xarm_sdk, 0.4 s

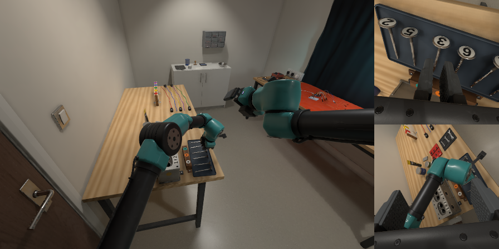R 571 -201 462, 80 26 -54, -14 -80 -59, 94. L 735 -118 76, 27 17 -95, -95 -10 -29, 14. Camera 57 -1 737, 81 -1 -59, -1 -100 0
right.set_servo_cartesian([571.5, -201.2, 462.4, -132.8, -36.8, -42.6])
right.set_gripper_position(850)
left.set_servo_cartesian([735.3, -118.3, 76.2, -163.0, 8.0, -81.5])
left.set_gripper_position(127)

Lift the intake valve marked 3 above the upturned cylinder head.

right.set_servo_cartesian([571.6, -201.1, 462.3, -132.8, -36.8, -42.6])
left.set_servo_cartesian([741.0, -101.2, 39.4, -163.0, 7.9, -81.4])
